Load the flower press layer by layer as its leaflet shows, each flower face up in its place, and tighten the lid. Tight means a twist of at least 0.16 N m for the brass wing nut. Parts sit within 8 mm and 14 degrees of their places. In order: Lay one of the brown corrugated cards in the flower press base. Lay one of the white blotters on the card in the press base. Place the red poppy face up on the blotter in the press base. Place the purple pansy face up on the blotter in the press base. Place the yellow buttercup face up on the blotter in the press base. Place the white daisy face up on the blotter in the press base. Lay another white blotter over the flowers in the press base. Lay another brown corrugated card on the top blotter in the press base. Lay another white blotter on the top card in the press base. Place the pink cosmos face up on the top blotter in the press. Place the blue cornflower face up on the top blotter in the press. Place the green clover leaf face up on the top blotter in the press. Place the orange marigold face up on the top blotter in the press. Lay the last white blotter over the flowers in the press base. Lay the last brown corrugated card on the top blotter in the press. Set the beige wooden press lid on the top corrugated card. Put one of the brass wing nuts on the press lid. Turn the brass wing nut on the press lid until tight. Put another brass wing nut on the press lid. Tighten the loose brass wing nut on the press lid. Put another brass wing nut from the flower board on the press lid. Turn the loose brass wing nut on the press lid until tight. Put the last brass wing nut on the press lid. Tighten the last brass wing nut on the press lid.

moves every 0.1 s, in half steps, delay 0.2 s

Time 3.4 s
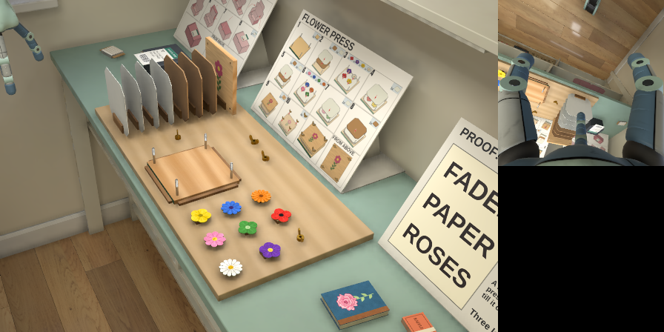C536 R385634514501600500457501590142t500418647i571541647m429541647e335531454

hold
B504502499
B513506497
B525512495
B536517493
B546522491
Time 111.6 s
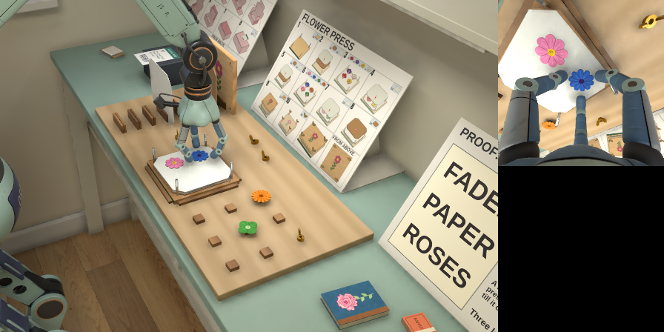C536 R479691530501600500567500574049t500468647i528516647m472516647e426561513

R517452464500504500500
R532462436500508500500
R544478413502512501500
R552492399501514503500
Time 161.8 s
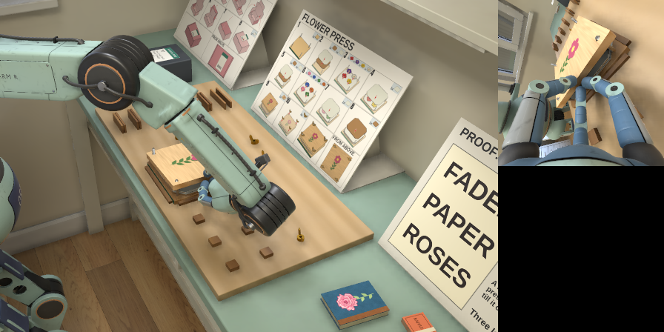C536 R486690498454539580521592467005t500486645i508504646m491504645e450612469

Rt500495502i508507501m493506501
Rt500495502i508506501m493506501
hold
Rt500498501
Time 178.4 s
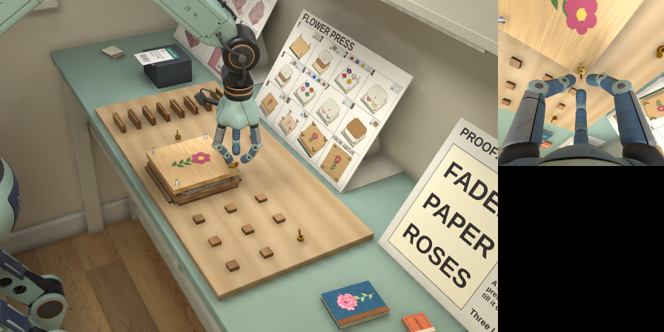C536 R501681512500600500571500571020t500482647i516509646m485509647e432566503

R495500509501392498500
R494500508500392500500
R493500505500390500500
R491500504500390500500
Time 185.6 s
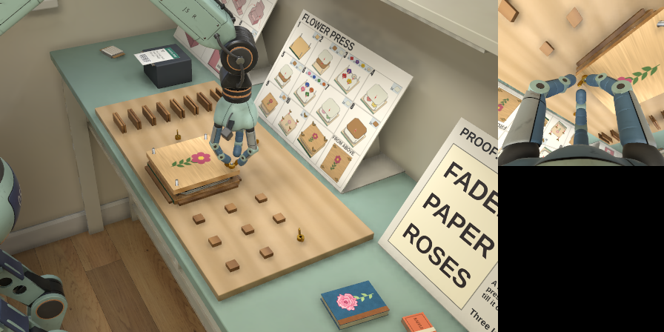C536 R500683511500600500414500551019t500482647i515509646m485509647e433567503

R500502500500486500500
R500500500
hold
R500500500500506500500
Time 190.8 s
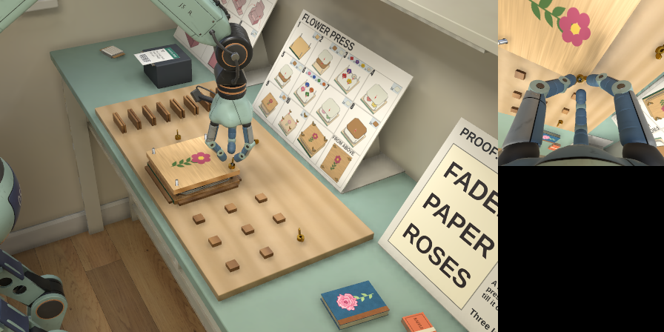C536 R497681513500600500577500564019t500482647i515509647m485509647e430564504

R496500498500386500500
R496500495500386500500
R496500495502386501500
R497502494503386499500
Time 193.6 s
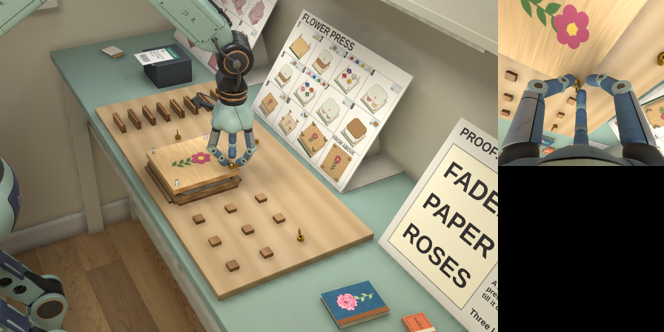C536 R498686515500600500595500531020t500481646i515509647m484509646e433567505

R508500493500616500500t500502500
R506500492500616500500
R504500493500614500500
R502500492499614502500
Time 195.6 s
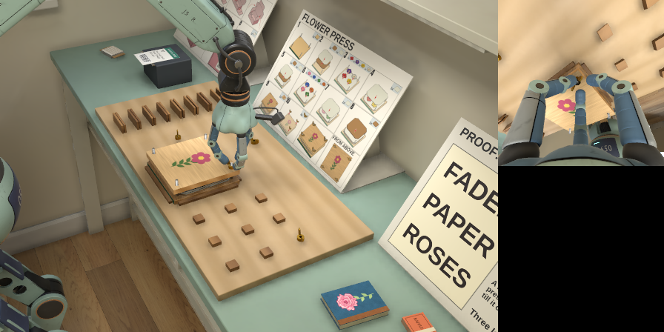C536 R499683511500600500457500410020t500483646i515509647m484508647e432566503

R502496505500386500500
R500500504501386498500
R501500503501384498500
R499500502500386500500
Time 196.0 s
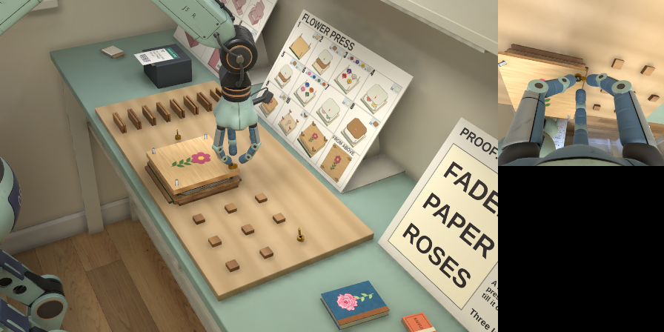C536 R499682512500600500540500408020t500482646i515509647m484508647e432565503

R499500502500386500500
R499500502500386500500
R499500502500386500500
R499500502500384500500
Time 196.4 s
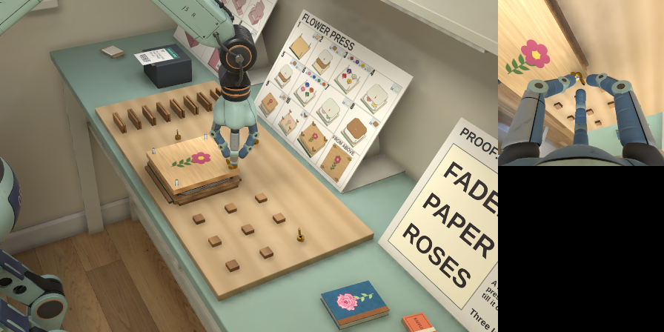C536 R499682512500600500595500470020t500482646i515509647m484508647e432565503

R502500501501384498500
R502500501501386498500
R501500503500386500500
R501500503500386500500
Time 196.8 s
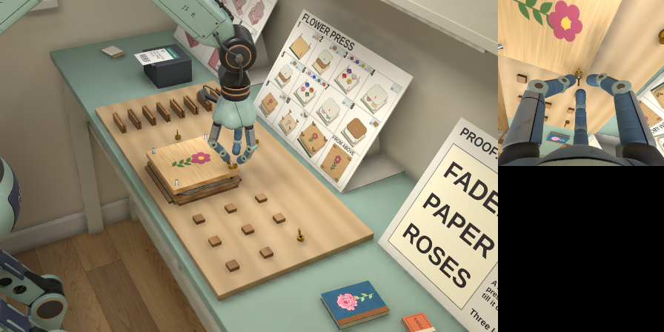C536 R499682513501600500585499553020t500482646i515509647m484508647e432565503

R501500503500386500500
R500500504500386500500
R499500506500384500500
R499500506500384500500
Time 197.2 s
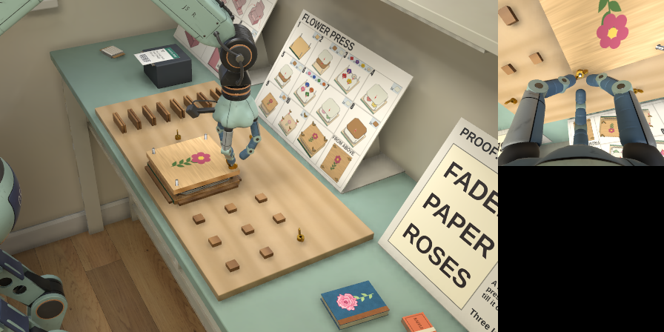C536 R499682514500600500515500599020t500482646i515509647m484508647e432566504

R497502505501386498500
R494506503501386498500
R492508502500390500500
R493514501500406500500
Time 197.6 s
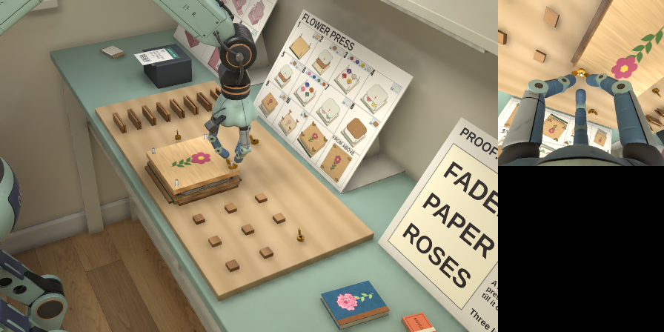C536 R499682515500600500434500575020t500482646i515509647m484508647e432565504

R495518502500428500500
R497512501500460500500
R498504499500486500500
hold
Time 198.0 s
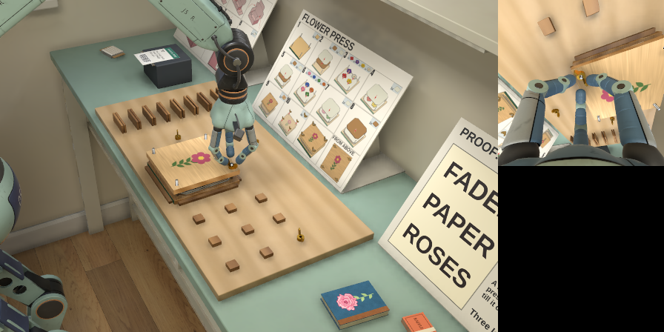C536 R497685515500600500405500531020t500482646i515509647m484508647e432566505

hold
R502504501500528500500
R506506501500560500500
R507504499500586500500
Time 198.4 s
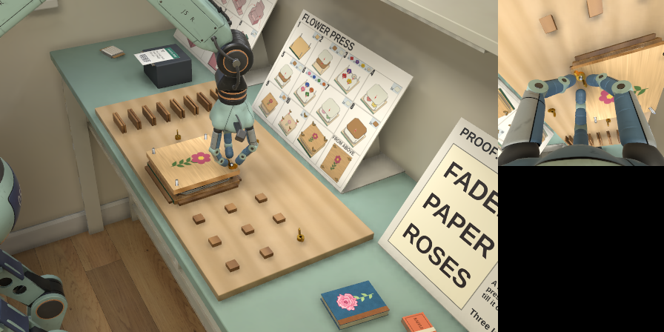C536 R497685515500600500407500537020t500482646i515509647m484508647e432567505

R508500498500604500500
R508500498500610500500
R507500495500612500500
R506500494499614502500t500500501
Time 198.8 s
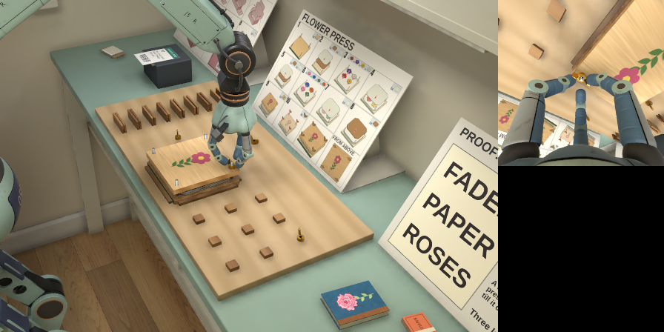C536 R499686514500600500456500590020t500482646i516509647m484508647e433568504

R504500493499614502500
R502500492500614500500
R500500491500616500500i498500499
R498502490499616502500
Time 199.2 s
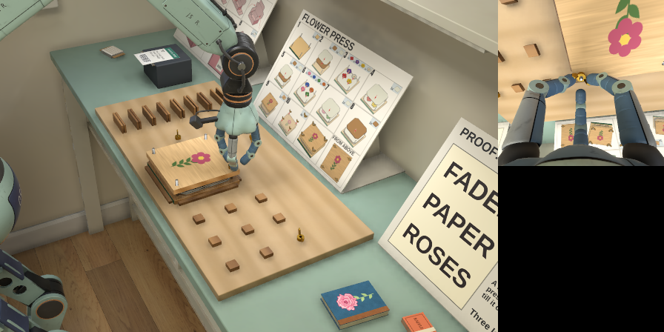C536 R500686513500600500538500592020t500482647i517509647m484508647e434568504

R498502492499614502500
R497500494500614500500t500500499i497500499
R494500494500614500500
R493500496500614500500
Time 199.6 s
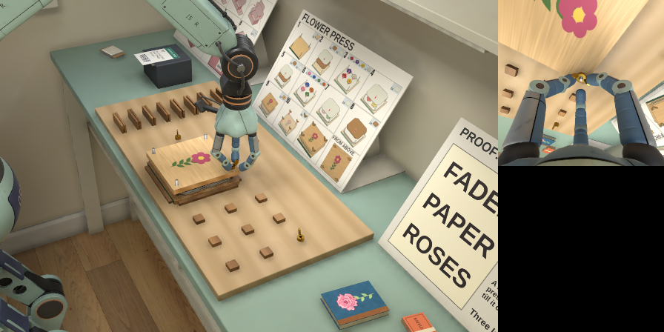C536 R499686511500600500595500531020t500482647i516509647m484508647e434568503

R493500496500614500500
R492500498500614500500
R493500501499614502500
R494500503499612502500
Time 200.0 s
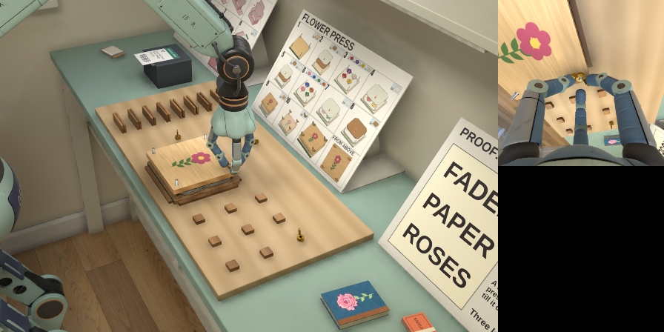C536 R498686510500600500585500448020t500482646i516509646m484508647e433567503

R493500505500614500500
R493500505500616500500t500501500i498500500
R494500506500614500500
R498500508500614500500
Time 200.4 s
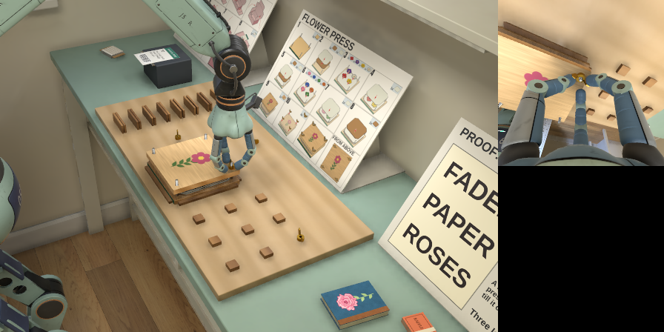C536 R496686511500600500517500401020t500482646i515509646m484508647e432566503

R498500508499614502500
R501500507499612502500
R502500508500610500500i499500500
R502500508500596500500
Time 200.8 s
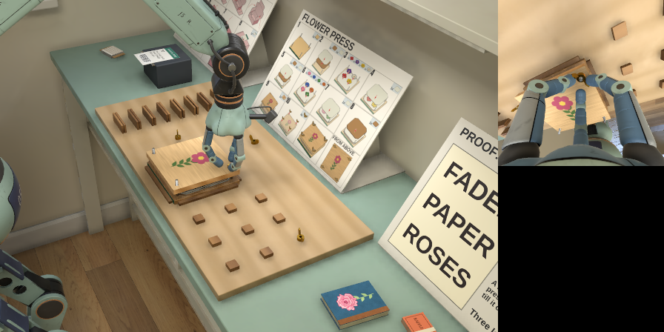C536 R496686513500600500437500422019t500482647i515509647m484508647e432566504

R502500505500568500500
R500496500500514500500i499499499
R497492496500458500500
R498488495500418500500i500499499
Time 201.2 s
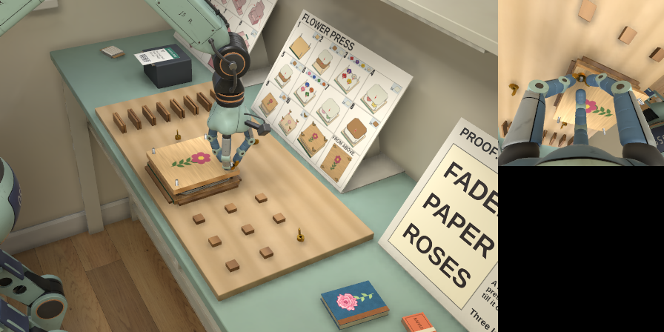C536 R496686514500600500409500458019t500482647i515509647m484508647e432566504

R499486493500396500500i501500500
R502484492500386500500
R502486492500386500500
R503492495501384498500
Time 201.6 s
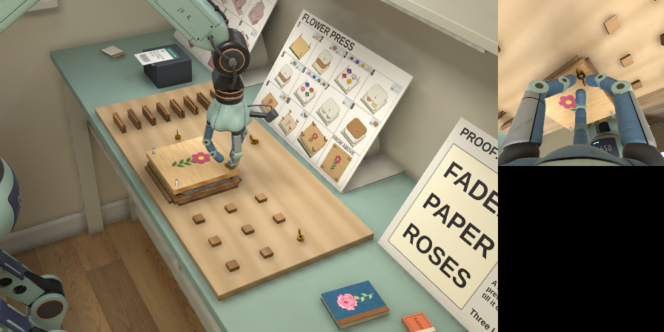C536 R496683513500600500459500409019t500482647i515509646m484508647e431564504

R504498497501386498500
R505500498500384500500
R505500498500386500500
R503502499500386500500
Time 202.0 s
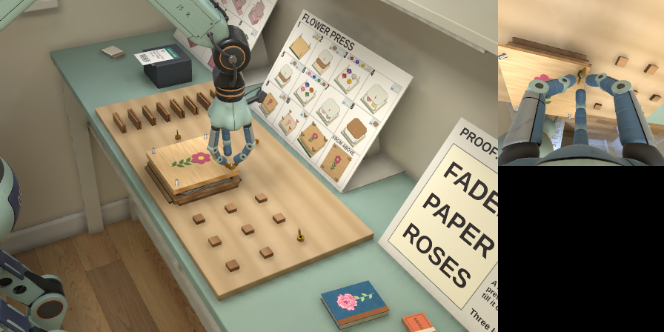C536 R497682512500600500543500410019t500482647i515509646m484508647e430564503

R503500499500386500500
R503500499500384500500
R502500501500386500500
R500500500500386500500
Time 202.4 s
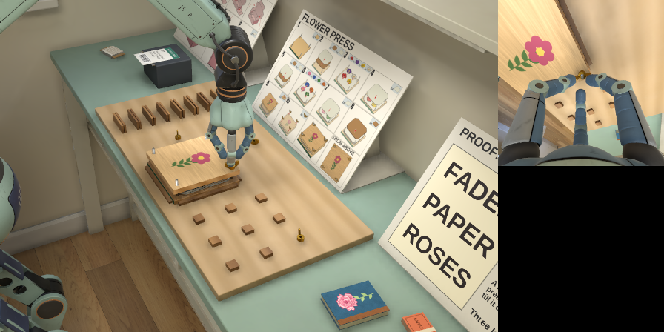C536 R497682512500600500596500474019t500482647i515509646m484508647e431564503

R501500498500386500500
R501500498500386500500
R501500498502384501500
R503500499502384501500
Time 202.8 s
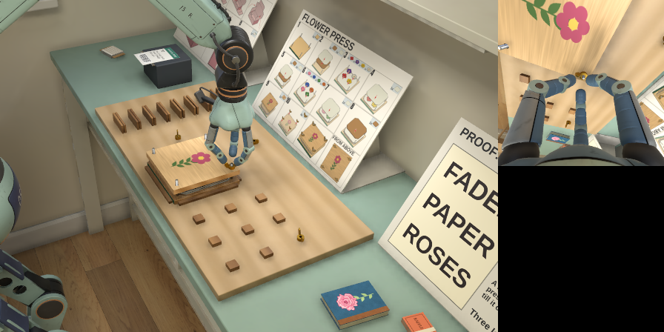C536 R498682511500600499583500556019t500482647i515509646m484508647e431564503

R504500497501384498500
R504500497501386498500
R504500497500386500500
R505500498500386500500
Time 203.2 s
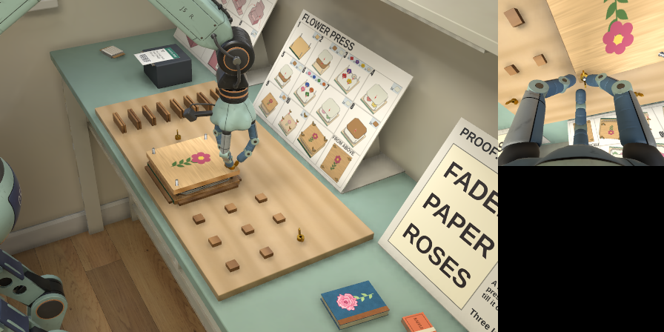C536 R498682511500600500511500599019t500482647i515509646m484508647e431565503

R506500501501384498500
R507504504501384498500
R506510506500390500500
R503516506500406500500
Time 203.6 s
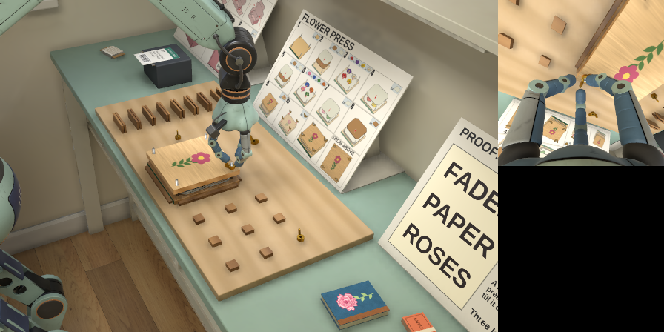C536 R499682511500600500432500573019t500482647i515509646m484508647e432566503

R502518505501428498500
R501512503501460498500
R500504500
hold
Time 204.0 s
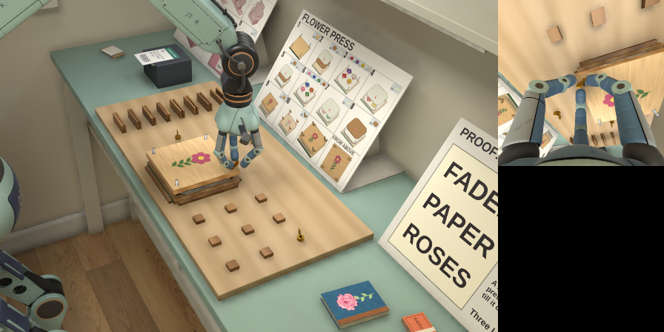C536 R500685512500600500404500528019t500482647i515509646m484508647e434568503

hold
R499502497500528500500
R497506496500558500500
R497504494499586502500
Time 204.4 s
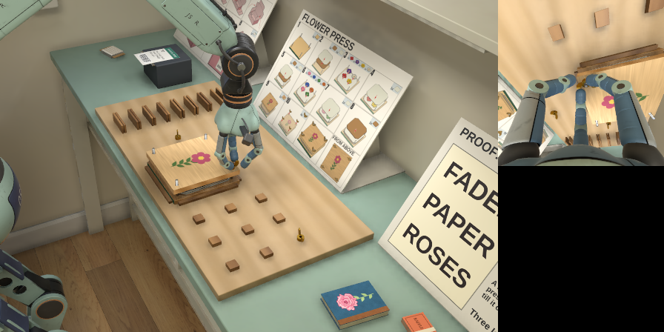C536 R500686512500600500406500535019t500482647i515509646m484508647e434568503

R495502493499606502500
R494500494500614500500m500500499
R493500496500614500500
R492500498499616502500
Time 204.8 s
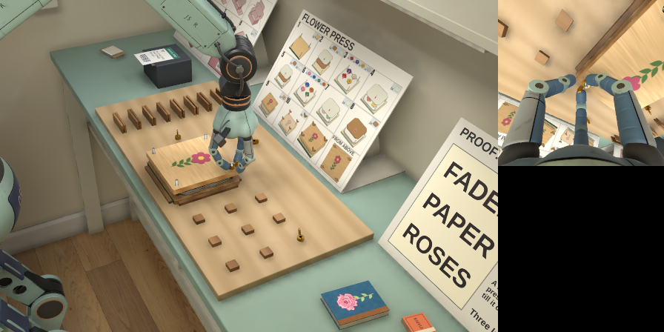C536 R499686511500600500453500588020t500482647i516508646m484510647e433567503

R491500500499616502500i500502500m501498499
R492500502499616502500
R493500505500614500500
R493500505500614500500i499503501m501497499
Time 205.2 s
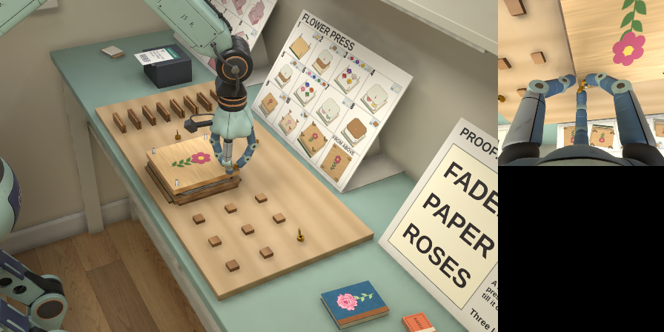C536 R497686510500600500538500593020t500482647i516508646m484510647e433566503

R494500506499616502500
R496500507499616502500m502498499
R498500508500614500500m502498499
R500500509500614500500i499503500
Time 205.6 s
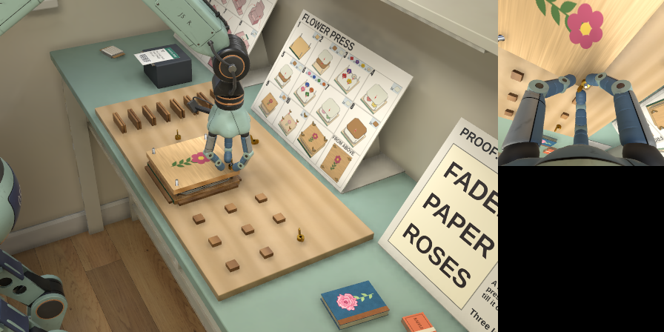C536 R496686512500600500595500531020t500482647i516508647m484509646e432566503

R502500510500616500500
R504502509500614500500i499504500
R505502507500616500500
R506500506499616502500
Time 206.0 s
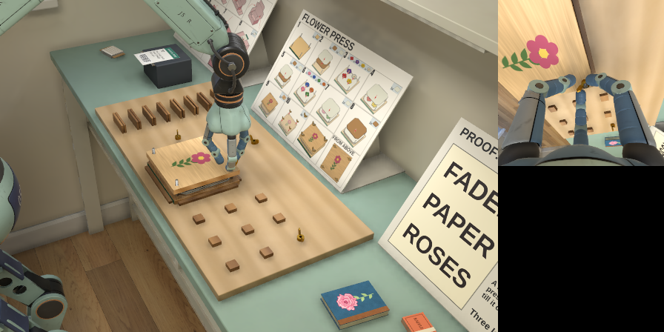C536 R496686514500600500586500449019t500482647i515508646m484509646e432566504

R507500504499616502500
R508500502500614500500m502499500
R509500500500616500500i501503501
R510500498500614500500
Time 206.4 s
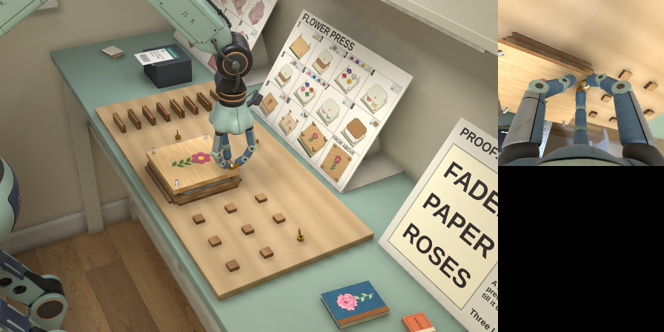C536 R497686515500600500516500401019t500482647i515509646m484509646e433567505

R508500498500610500500
R506502497500582500500
R504502497500550500500m503495498
R501502498500536500500i499508501
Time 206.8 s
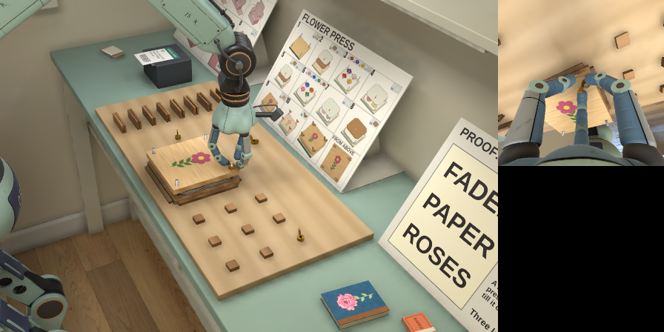C536 R499686515500600500444500417021t500482647i517505646m483513648e434568505

R501502498500532500500m504492498
R501502498500524500500m504491497
R501502498500516500500i499510501
R501502498500512500500m505489496
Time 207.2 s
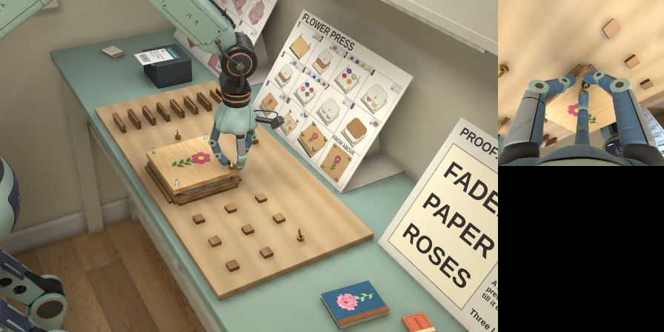C536 R500686514500600500427500432022t500482647i517504646m484515648e434568504

R500500500500496500500i499511501m505488496
Ri499512501m506487496
Ri499513501m506486496
Ri499513501
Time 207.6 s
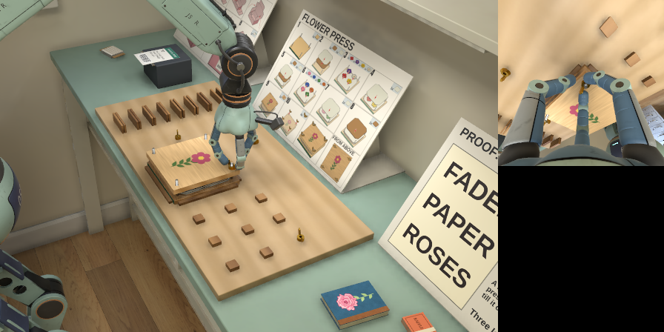C536 R500686514500600500427500432022t500482647i517504646m484514647e434568504

Ri498514501m506485495
R500500500500494500500i498515502m506484495
R500500500500484500500i498515502m506483495
R499498502500468500500t500498500i500517502m504484495
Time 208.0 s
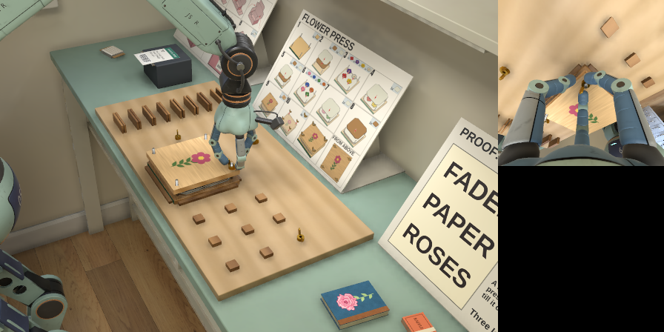C536 R499686514500600500428500430022t500482647i517505646m484513647e434568504

R497494501501448498500i500518501m504484494
R497484501501440498500i500518501m504485494
R497470501500440500500
R491462509500444500500t500502500i496499499m505497498
